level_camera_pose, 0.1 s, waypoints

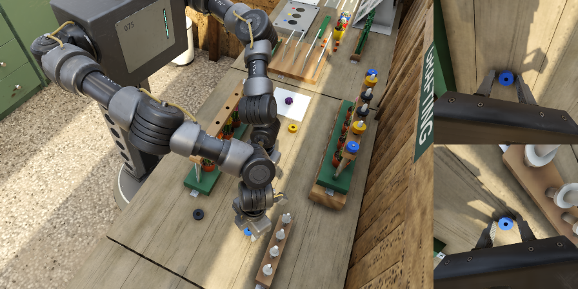R 89 832 352, 0 100 0, 55 0 -83, 44. L 133 832 549, 0 100 0, 86 0 -51, 44. Camera 847, 0 78 63, 100 0 0
R522708338500600500555500417044 L533708387500600500586500449044

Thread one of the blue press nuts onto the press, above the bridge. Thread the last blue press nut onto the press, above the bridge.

R523708338500600501556501417004 L533708387500600500586500449004
